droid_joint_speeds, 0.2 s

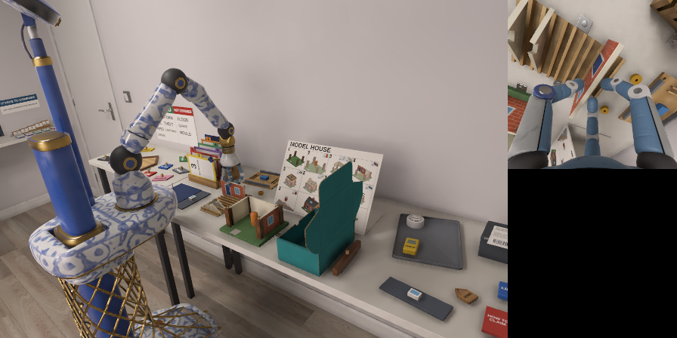R joints 14 39 8 108 -8 35 -2, 502 -64 885, -1 0 -100, 100 1 -1, 30, tips 0 -23 146, 20 11 146, -20 12 146. Torso joints 582. Base. Camera -496 -1165 1548, 67 64 -38, 66 -75 -10

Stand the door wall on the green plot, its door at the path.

[0.00, 0.00, 0.00, 0.00, 0.00, 0.00, 0.00, 0.84, 0.000, 0.025, 0.000, -0.021, -0.010, 0.000, 0.021, -0.010, 0.000, 0.000, 0.000, 0.000, 0.00]
